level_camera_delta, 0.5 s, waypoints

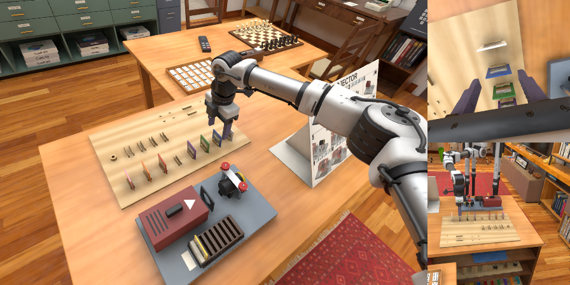R 59 497 505, 0 100 0, 59 0 -81, 66. Base. Camera 578, 7 75 66, 100 -9 0

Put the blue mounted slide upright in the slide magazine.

R501516501 B500500500
